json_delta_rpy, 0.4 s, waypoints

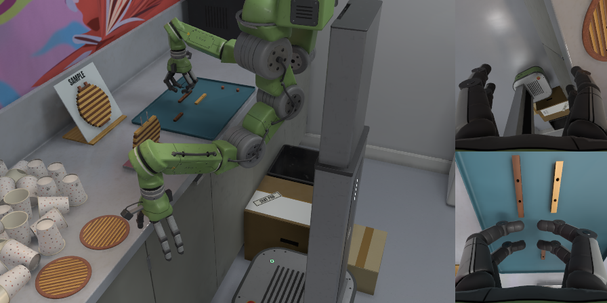R 573 -217 65, -1 0 -100, -100 0 1, 18, tips 19 -17 130, 18 17 131, -18 17 131, -18 -17 131. L 251 517 43, 0 0 -100, 87 -50 0, 126, tips 18 74 147, 18 -74 147, -18 -74 147, -18 74 147. Base. Camera -308 1288 940, 34 -75 -56, -92 -40 -3

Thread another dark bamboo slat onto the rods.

{"right": {"position": {"x": 20.1, "y": -81.0, "z": -33.6}, "rotation": {"roll": -0.3, "pitch": -0.3, "yaw": 0.0}, "thumb": {"thumb_x": 0.0, "thumb_y": 0.1, "thumb_z": 0.0}, "index": {"index_x": 0.0, "index_y": -0.2, "index_z": -0.1}, "middle": {"middle_x": 0.0, "middle_y": -0.2, "middle_z": -0.1}, "ring": {"ring_x": 0.0, "ring_y": 0.1, "ring_z": -0.1}}, "left": {"position": {"x": 0.0, "y": -0.3, "z": 0.0}, "rotation": {"roll": 0.1, "pitch": 0.0, "yaw": 0.0}}, "base": {"forward": -0.1, "left": -0.1, "turn_left": 0.0}}
